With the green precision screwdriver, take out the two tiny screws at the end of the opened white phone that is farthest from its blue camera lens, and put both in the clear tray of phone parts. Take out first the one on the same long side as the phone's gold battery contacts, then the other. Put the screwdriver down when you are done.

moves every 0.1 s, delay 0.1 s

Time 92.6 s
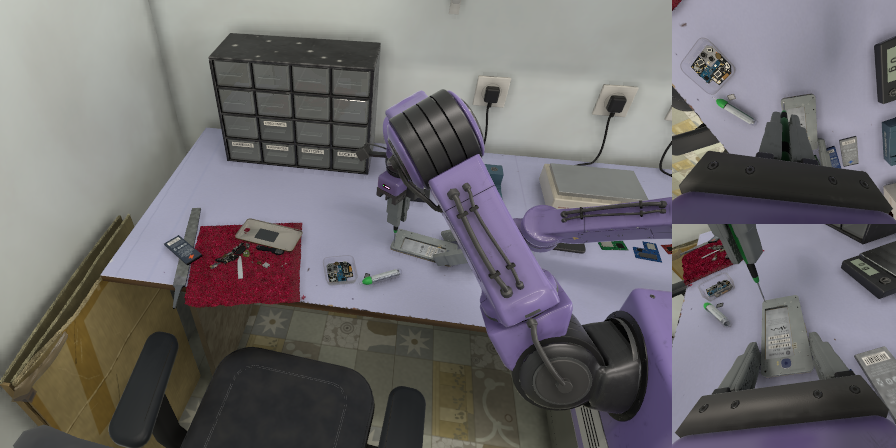C542 R558687433423556532538500592069e661618374 L532670437500600500551500586012e530572364

L500501500499418500500
L500501500499418501500
L500501500499418501500
L500501500499418501500
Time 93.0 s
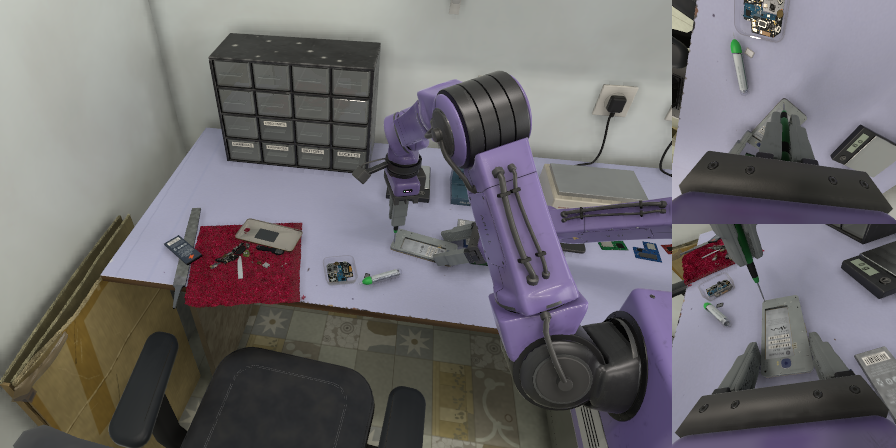C542 R558687433423556532538500592069e661618374 L532670437500600500476500597012e540569367

L500501500500419500500
L500501500500419500500
L500501500500419500500
L500501500500418500500e539506513
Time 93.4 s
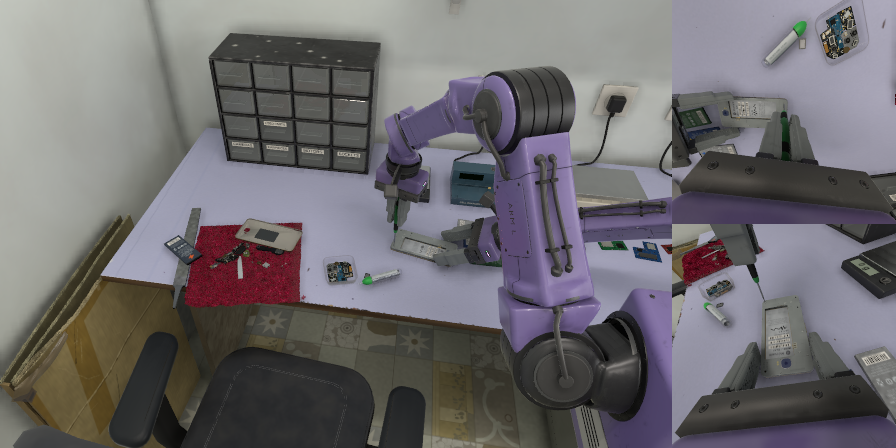C542 R558687433423556532538500592069e661618374 L532670437500600500405500532012e555568371

L501501501500418500500
L500501501500418500500e531508511
L501501501499418500500
L500501500500418500500
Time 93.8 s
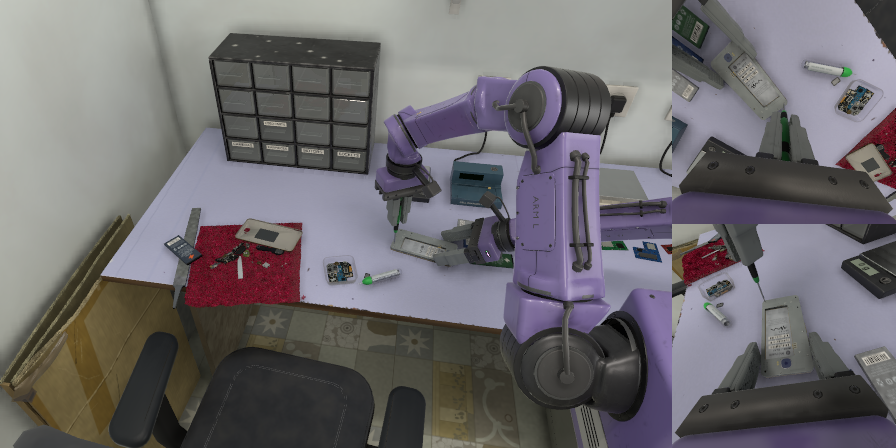C542 R558687433423556532538500592069e661618374 L532670437500600500416500446012e566570374

L500502500500419500500
L500502500500419501500
L500502500500419500500
L500502500500418500500
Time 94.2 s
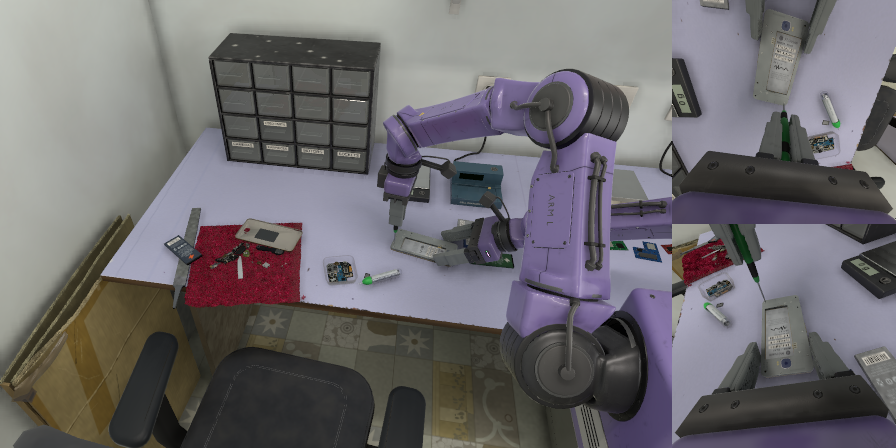C542 R558687433423556532538500592069e661618374 L532670437500600500488500401012e573573376

L500502500500418500500e522514508
L500502500500418500500
L500502500499418500500
L500501500500422500500
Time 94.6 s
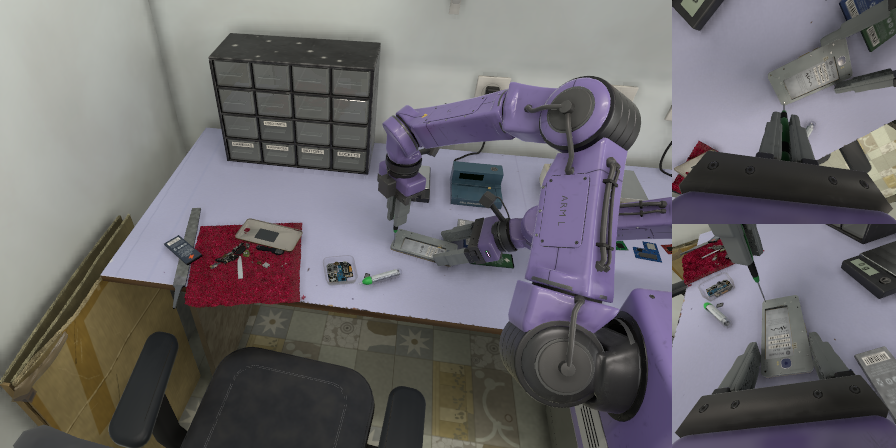C542 R558687433423556532538500592069e661618374 L532670437500600500570500428012e579577378

L500498500500443500500
L500494500500467500500
L500493500
hold
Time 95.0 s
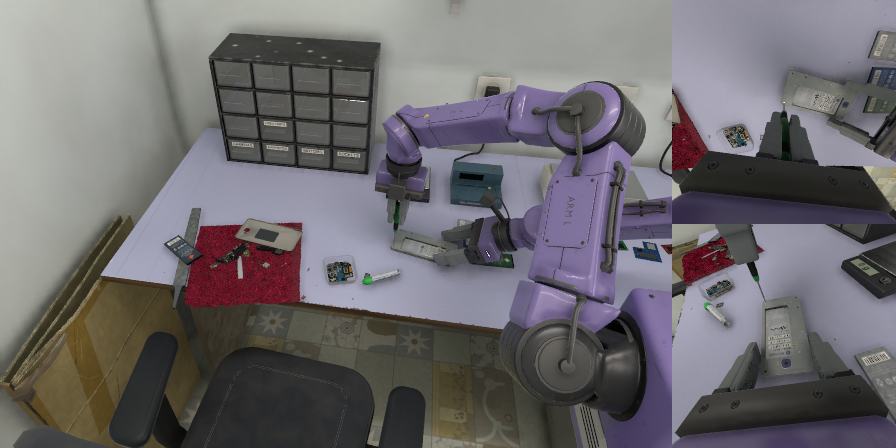C542 R558687433423556532538500593069e661618374 L532668437500600500596500470012e582578379

hold
hold
hold
L500500500500525500500e499499500
L500500499500550500500
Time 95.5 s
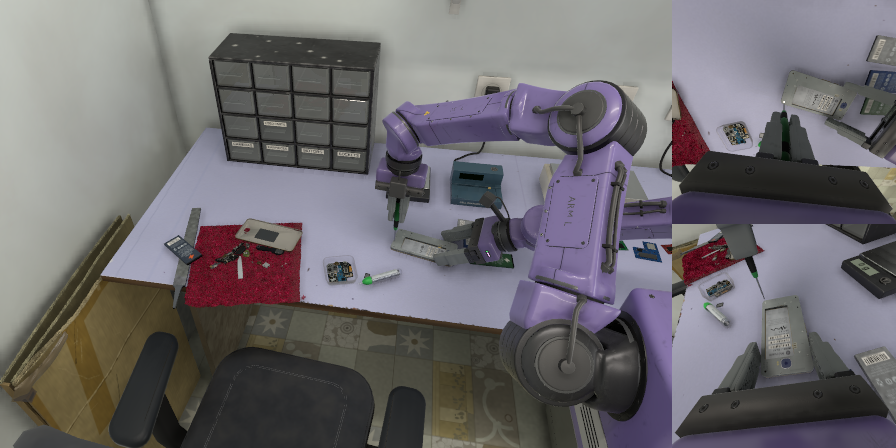C542 R558687434423556532538500593069e661618374 L532668437500600500596500471012e581578379

L500500499500571500500
L501501499500579500500
L501500500500581500500e484490494
L501500500500582500500
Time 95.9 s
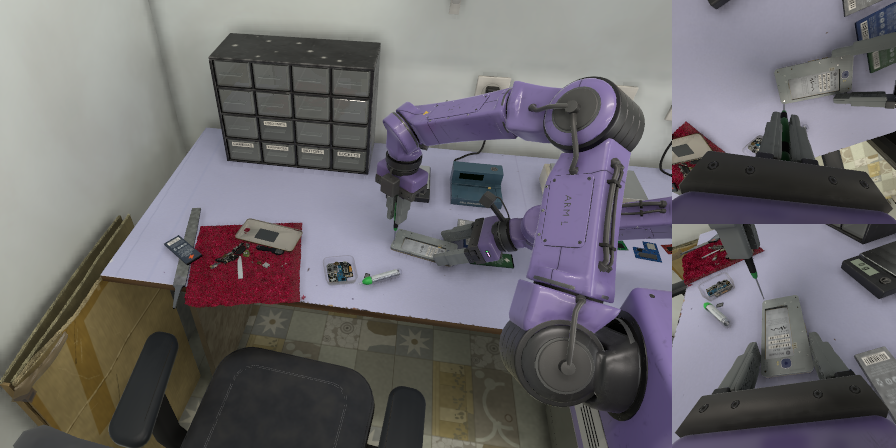C542 R558687434423556532538500593069e661618374 L532668437500600500553500415012e577575377

L500500500500582500500
L500500500500582500500
L500500500500582500500e477489493
L501500500500581500500
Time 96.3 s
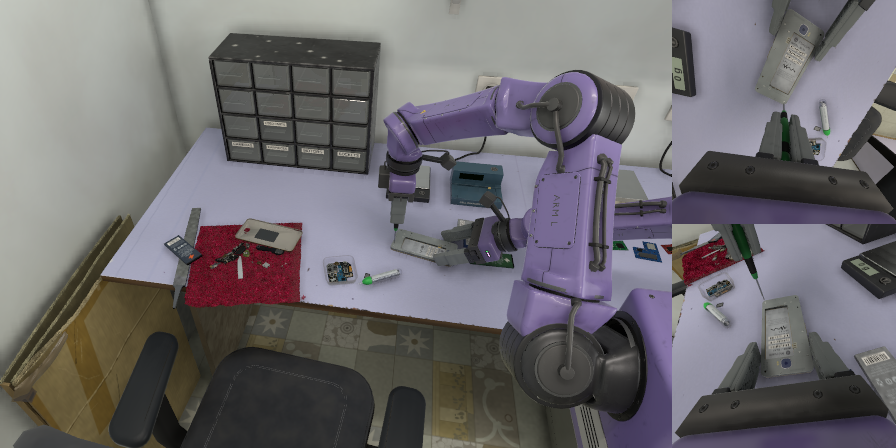C542 R558687434423556532538500593069e661618374 L532668437500600500467500406012e571571375

L501500500500581500500
L500500500500581500500
L500500500500582500500
L500500500500582500500
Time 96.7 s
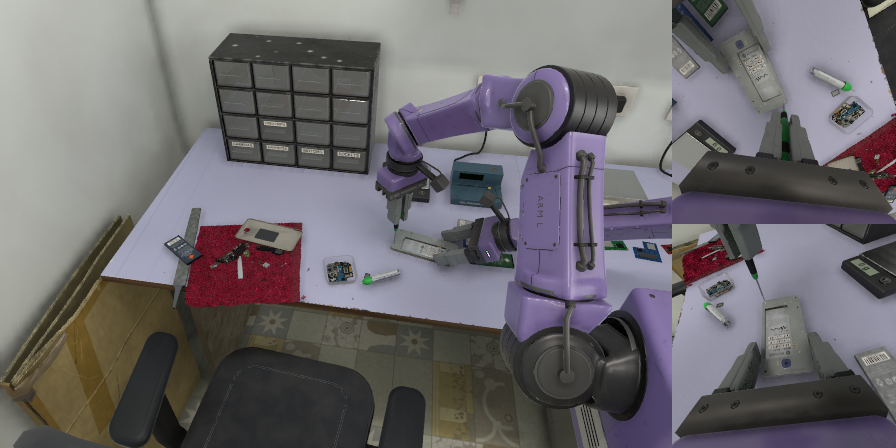C542 R558687433423556532538500593069e661618374 L532668437500600500406500465012e562568372

L500500500500582500500
L500500500500582500500
L500499500500582500500e465500490
L500500500500582500500
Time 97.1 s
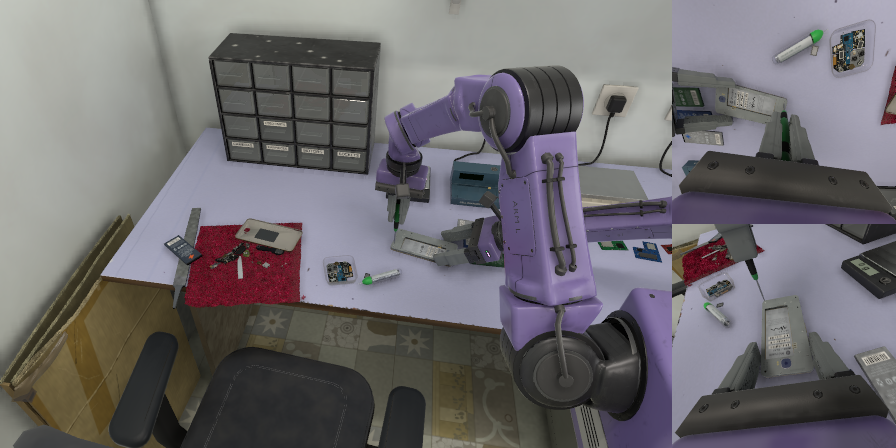C542 R558687433423556532538500593069e661618374 L532668437500600500414500551012e550567369

L500499500500581500500
L500500500500581500500
L499500500500581500500
L500500500500581500500
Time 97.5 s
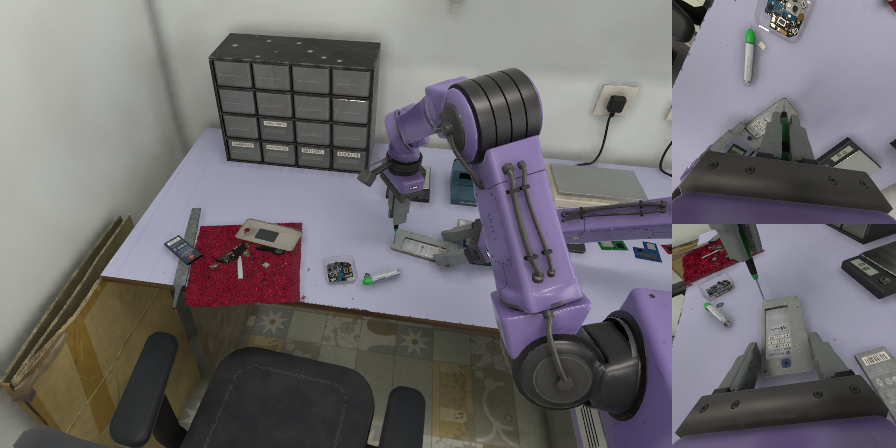C542 R558687433423556532538500593069e661618374 L532668437500600500486500599012e538569366

L500500500500581500500
L500500500500581500500
L500500500500582500500
L500500500500578500500
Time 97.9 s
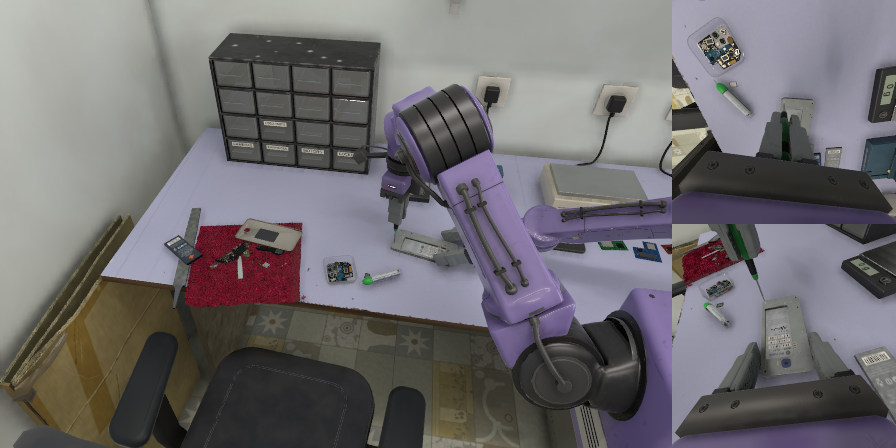C542 R558687433423556532538500593069e661618374 L532669437500600499568501574012e525575363

L500501500500557500500
L500503500
L500504500500512500500
L501504500500499500500
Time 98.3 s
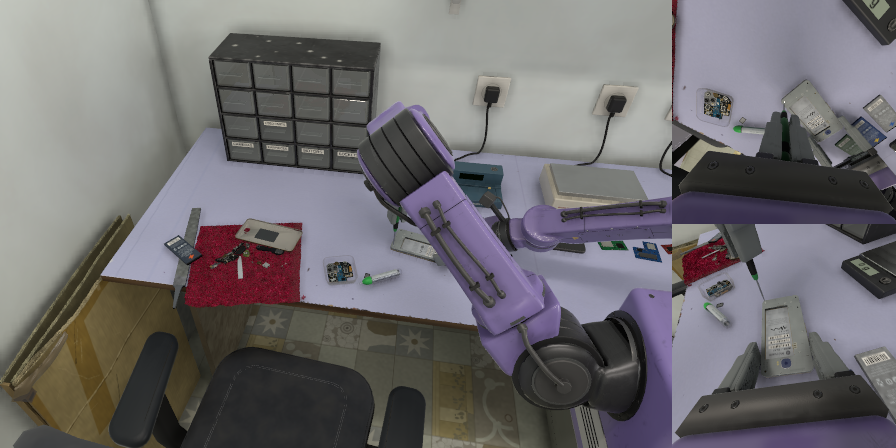C542 R558687433423556532538500593069e661618374 L532669437499600500597501522012e519579362

L501503500500476499500
L500502500500451500500
L500501500500431500500
L500501500500422500500
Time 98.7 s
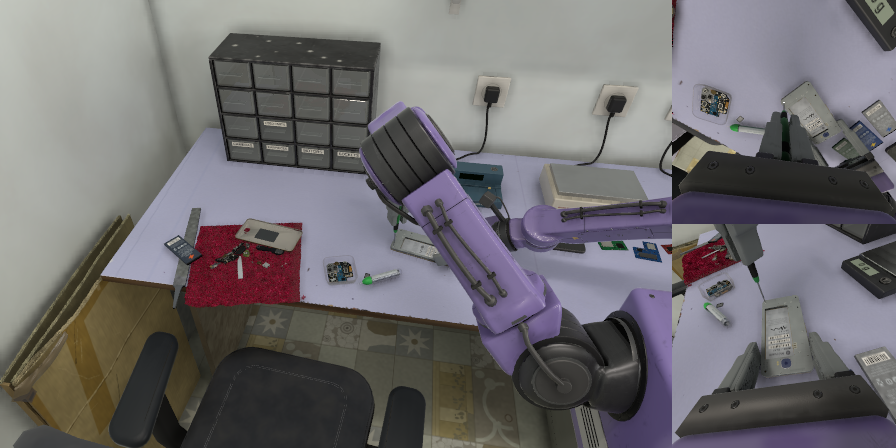C542 R558687433423556532538500592069e661618374 L532670437500600500588500547012e524576363

L500501500500419500500
L500502499500418500500
L500502499500417501500
L500502500500417501500
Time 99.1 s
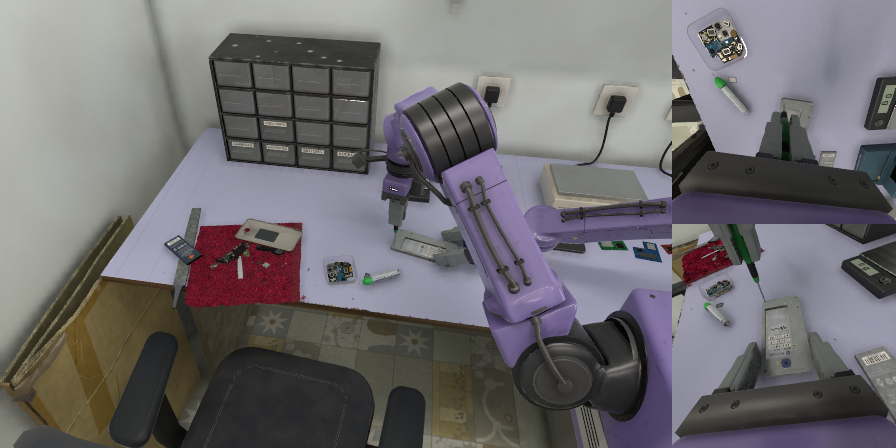C542 R558687433423556532538500592069e661618374 L533670437501600500521500598012e536570366

L499502500499417501500
L499502500500418500500
L499502500500418500500
L500502500500418500500
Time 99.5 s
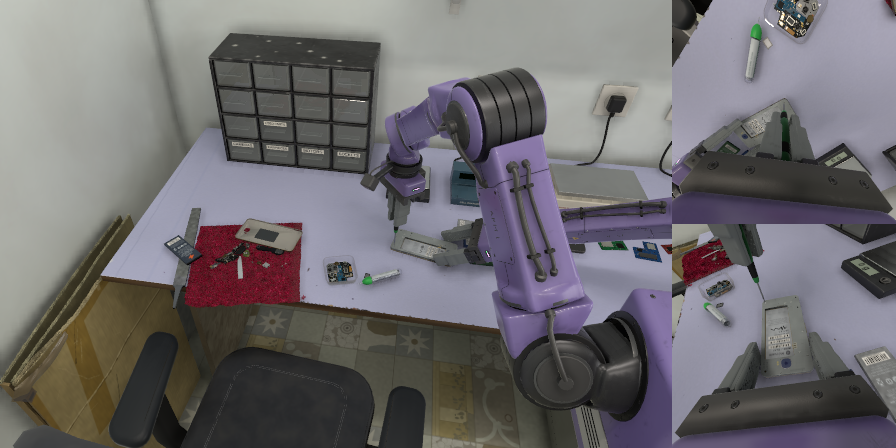C542 R558687433423556532538500592069e661618374 L532670437500600500437500578012e548568369

L500502500499417500500
L500502500499417500500
L500502500499418500500
L500502500500418501500
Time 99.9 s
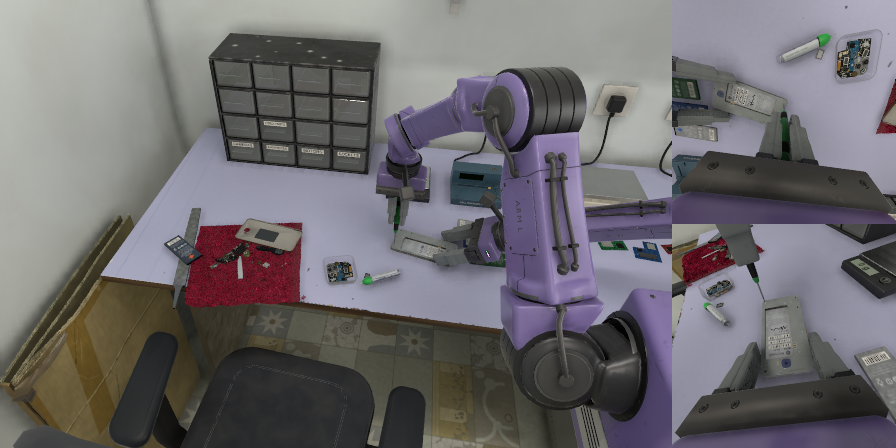C542 R558687433423556532538500592069e661618374 L532670437500600500401500511012e557568371

L500502500500418501500e535510512
L500502500500417501500
L500502501500418500500
L500502501500418500500
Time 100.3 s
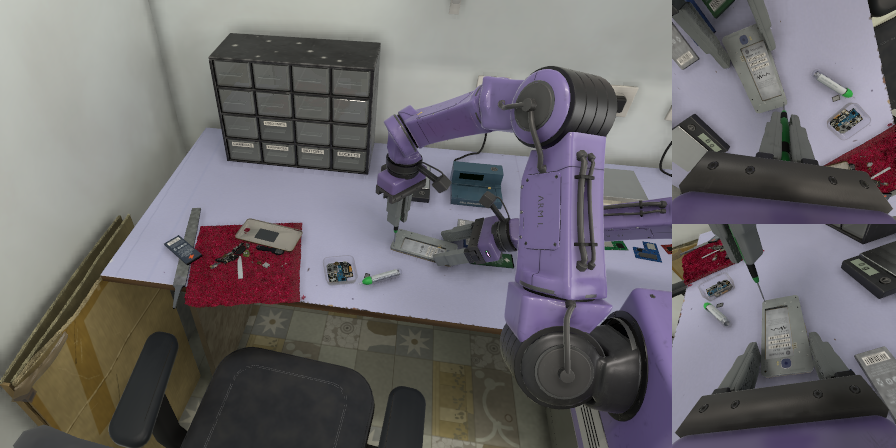C542 R558687433423556532538500592069e661618374 L533670437500600500429500430012e567571374

L500502500500418500500e525514509
L500502500500418500500
L500502500500417500500
L500502500500417500500
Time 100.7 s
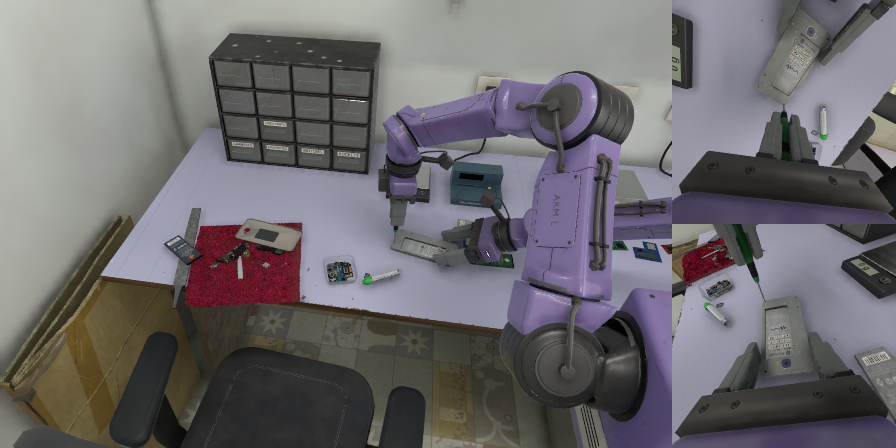C542 R558687433423556532538500592069e661618374 L532670437500600500520500402012e577575377

L500502500499417500500e519514508
L500501500499422500500
L500498500499443501500
L500494500500467501500
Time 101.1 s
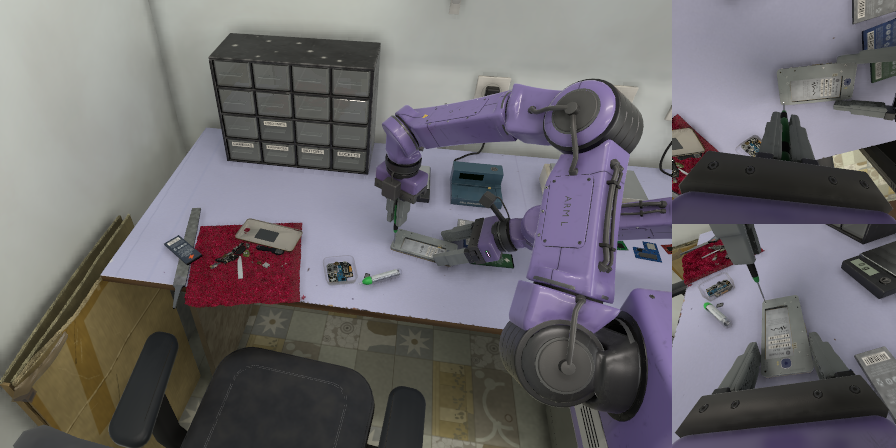C542 R558687433423556532538500592069e661618374 L532669437501600500588499453012e581579379

hold
hold
hold
L500499500
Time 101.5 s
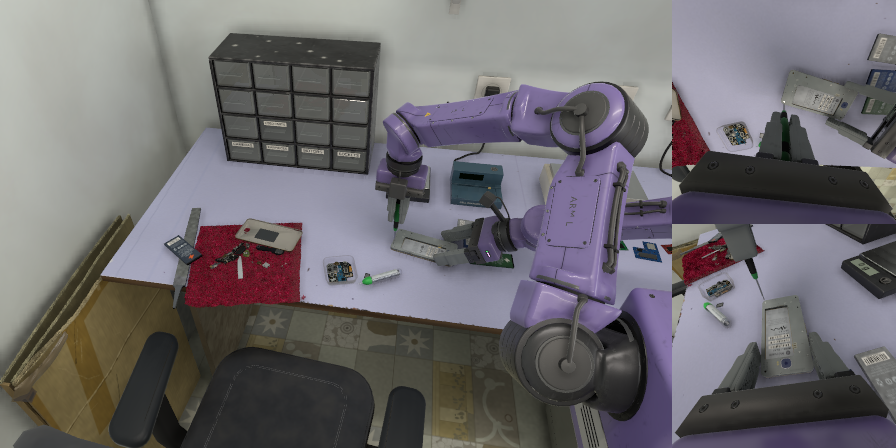C542 R558687434423556532538500592069e661618374 L532668437500600500596500471012e583579379

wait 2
L500499500500524500500
L501499500500549500500
L501500500500571500500e487491496
L500500500500579500500
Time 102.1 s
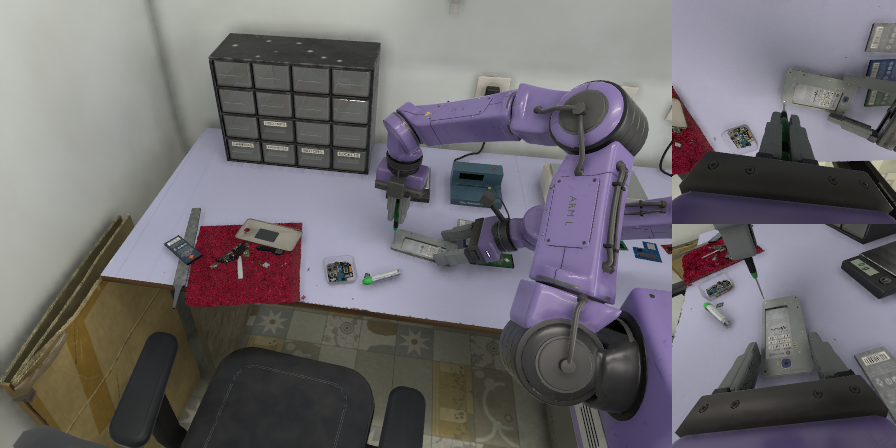C542 R558687434423556532538500593069e661618374 L532668437500600500584500445012e580577378

L500500500499581500500
L500500500499582500500e482489494
L500500500499582500500
L500500499500582499500
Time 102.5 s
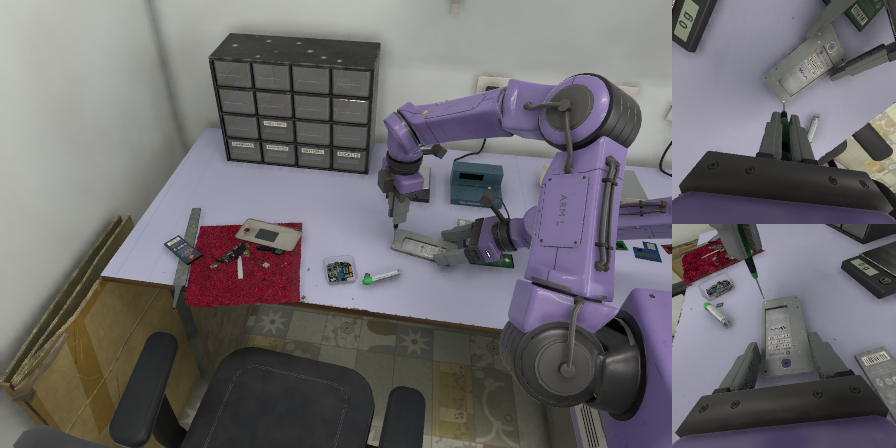C542 R558687434423556532538500593069e661618374 L532668437500600500511500401012e575573376

L501500499500581499500
L501500499500581499500e476490491
L501500500500582500500
L500500500500582500500
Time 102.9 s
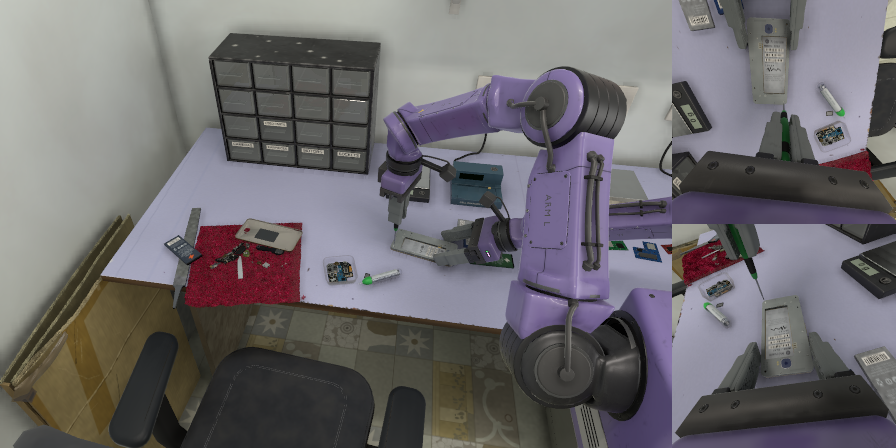C542 R558687433423556532538500592069e661618374 L532668437500600500430500428012e567570373

L500500500500582500500
L499500500500582500500
L500500500500582500500
L500500500500582500500
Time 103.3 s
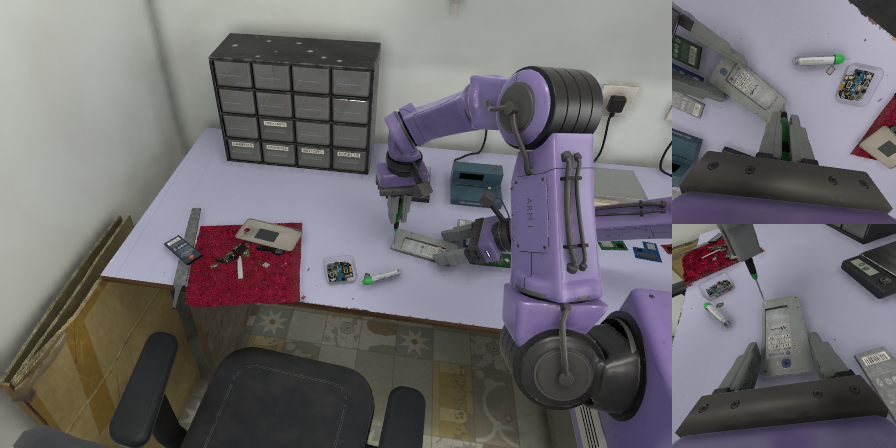C542 R558687433423556532538500593069e661618374 L532668437500600500400500510012e556568370

L500499500500581500500
L500500500500581500500e464501490
L500500500500581500500
L500500500500581500500
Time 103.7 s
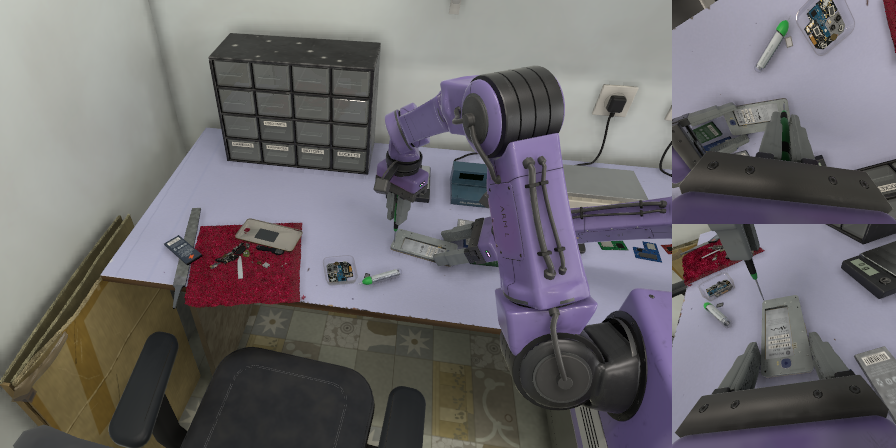C542 R558687433423556532538500593069e661618374 L532668437500600499445500583012e545568367

L500500500500582500500
L500500500500582500500
L500500500500582500500
L500500501500581499500
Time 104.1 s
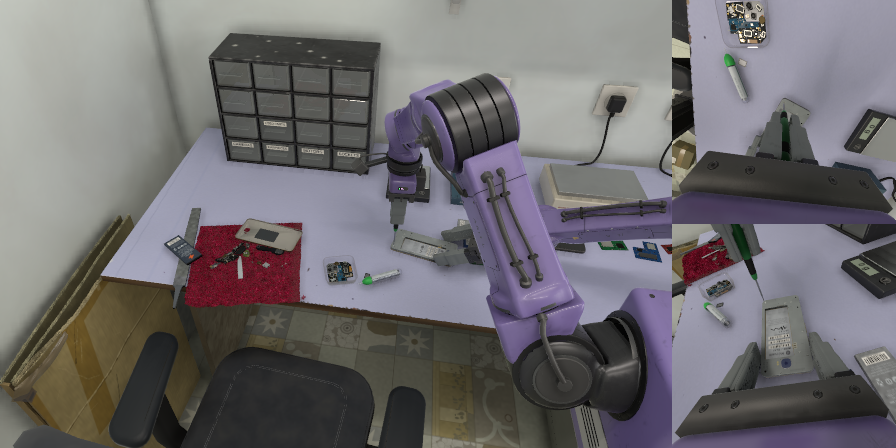C542 R558687433423556532538500593069e661618374 L532668437500600500530501595012e532571364

L500500501500581499500
L500500501500577499500
L500501500500557500500
L500502500
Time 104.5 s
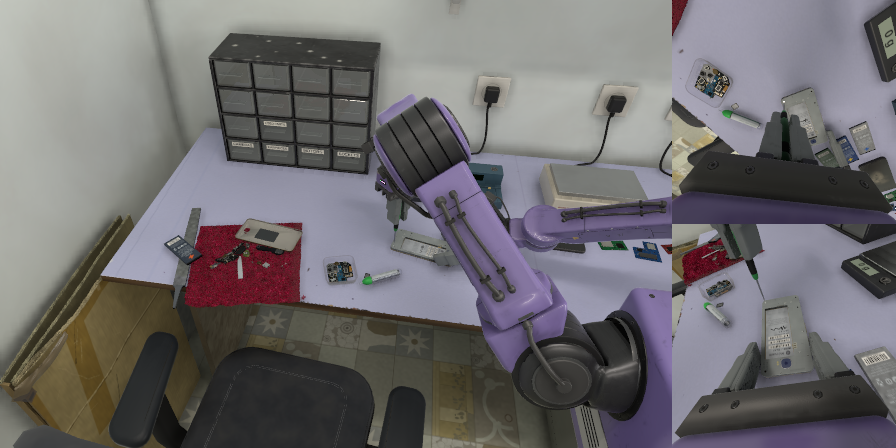C542 R558687433423556532538500593069e661618374 L532668437500600499588500547012e522577362

L500504500
L500505500500499500500
L500504500500476500500
L500502499500451500500
